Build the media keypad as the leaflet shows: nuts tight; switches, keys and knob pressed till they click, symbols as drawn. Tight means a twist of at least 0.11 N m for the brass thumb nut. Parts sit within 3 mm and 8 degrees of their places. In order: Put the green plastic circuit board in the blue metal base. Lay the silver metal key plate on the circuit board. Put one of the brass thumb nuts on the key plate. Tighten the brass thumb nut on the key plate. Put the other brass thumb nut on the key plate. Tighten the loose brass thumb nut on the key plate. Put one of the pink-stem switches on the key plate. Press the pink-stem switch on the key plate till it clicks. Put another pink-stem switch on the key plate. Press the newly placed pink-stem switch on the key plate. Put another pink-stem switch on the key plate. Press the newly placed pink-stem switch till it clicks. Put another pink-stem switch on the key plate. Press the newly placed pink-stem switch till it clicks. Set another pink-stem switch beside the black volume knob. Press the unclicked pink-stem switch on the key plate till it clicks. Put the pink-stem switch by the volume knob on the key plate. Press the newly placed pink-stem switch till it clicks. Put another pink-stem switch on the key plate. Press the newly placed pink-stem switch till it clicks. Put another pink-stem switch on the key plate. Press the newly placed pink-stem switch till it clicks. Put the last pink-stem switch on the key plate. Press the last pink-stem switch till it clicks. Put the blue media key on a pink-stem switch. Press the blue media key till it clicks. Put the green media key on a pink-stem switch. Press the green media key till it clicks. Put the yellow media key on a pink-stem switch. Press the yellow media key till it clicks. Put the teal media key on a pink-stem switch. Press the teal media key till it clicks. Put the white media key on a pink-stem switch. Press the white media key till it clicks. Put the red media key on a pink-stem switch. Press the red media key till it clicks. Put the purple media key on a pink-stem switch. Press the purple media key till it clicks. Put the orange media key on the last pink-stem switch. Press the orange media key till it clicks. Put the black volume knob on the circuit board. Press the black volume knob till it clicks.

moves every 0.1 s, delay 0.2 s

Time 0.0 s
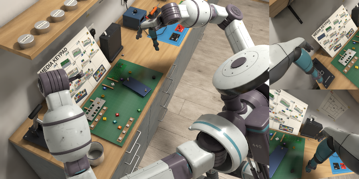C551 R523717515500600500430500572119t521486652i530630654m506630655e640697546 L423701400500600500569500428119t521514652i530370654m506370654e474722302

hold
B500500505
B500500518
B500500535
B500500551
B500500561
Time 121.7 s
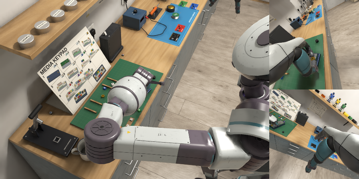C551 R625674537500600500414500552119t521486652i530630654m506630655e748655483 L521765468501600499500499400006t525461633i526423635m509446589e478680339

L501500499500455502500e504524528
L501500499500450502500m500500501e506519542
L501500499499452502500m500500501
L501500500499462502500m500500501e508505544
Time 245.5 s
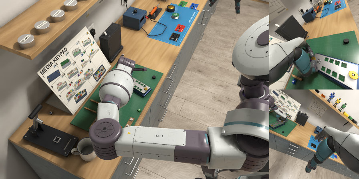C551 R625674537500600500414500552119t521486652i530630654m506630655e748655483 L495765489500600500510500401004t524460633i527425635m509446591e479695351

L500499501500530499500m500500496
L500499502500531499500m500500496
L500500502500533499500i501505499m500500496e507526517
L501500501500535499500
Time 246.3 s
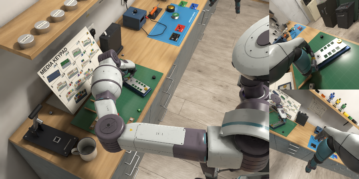C551 R625674537500600500414500552119t521486652i530630654m506630655e748655483 L495764490500600501426501433002t526458633i527426636m509446581e483704362

L501501501498535500500e515495543
L502500501498528500500
L502500500498519500500
L501500500
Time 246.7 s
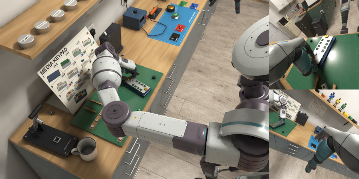C551 R625674537500600500414500552119t521486652i530630654m506630655e748655483 L496765490500600501402501479003t526458633i527426635m509445579e488704378

L501500500499502501500
hold
hold
Lt499496499i500503499
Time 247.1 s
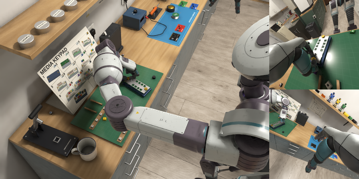C551 R624674537500600500414500551119t521486652i530630654m506630655e748655483 L496765490500600501400500490003t525459633i527426635m509445579e491703384

Lt500499500i500501500
Lt500501500i500499500
hold
L500501501t500501500i500499500
Lt500501500i500498500
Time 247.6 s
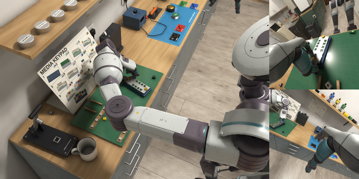C551 R625674537500600500414500552119t521486652i530630654m506630655e748655483 L496764490500600500400500490005t526460633i527426635m509445579e491703384

Lt500502500i500497500
Li500498500
hold
hold
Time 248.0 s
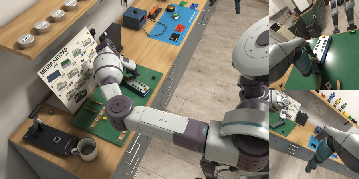C551 R625674537500600500414500552119t521486652i530630654m506630655e748655483 L496765490500600500400500490007t526462633i527423635m509445579e491703384

L500500500500497500500
L499500500500489500500
L499500499500479500500
L498500499500467500500e486502463
L498500499501460500500
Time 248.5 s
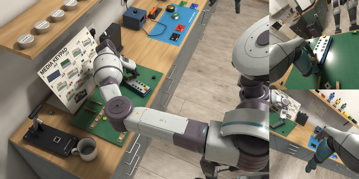C551 R625674537500600500414500552119t521486652i530630654m506630655e748655483 L496765490500600500401500483008t526462633i527423635m509445579e490704382

L498500498501457500500m500500501e484496453
L499500498501460500500t499499500i500499500m500501507
L499499499502469500500
L500500500502479500500i499499500m500500507
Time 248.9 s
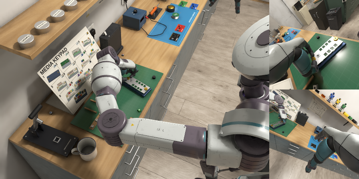C551 R624674537500600500414500551119t521486652i530630654m506630655e748655483 L495765490499600498425498434008t526463633i527423635m509445579e484703366

L500501500502489499500t499500500m500500506e497495489
Lm500500506
L499500499501500500500
hold
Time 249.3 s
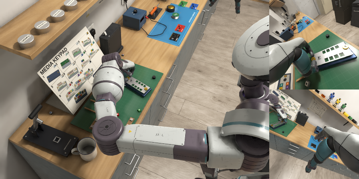C551 R625674537500600500414500552119t521486652i530630654m506630655e748655483 L495765490500600500450500413008t525462633i526422635m509446588e481700357

hold
Lm500500501
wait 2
L500500501t500497500i500503500
Lt500495500i501505500
hold
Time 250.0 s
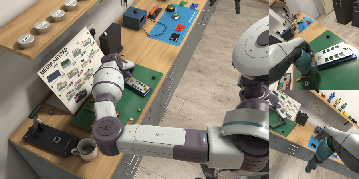C551 R625674537500600500414500552119t521486652i530630654m506630655e748655483 L495765490500600500451500413008t524462633i526422635m509446592e481700357

L499500500500501500500t500501500i501505500
Lt500500499i500501499
L500500501499501500500t500496497i500505497m500500498
L500500500499505500500t501491496i501508496m500501496
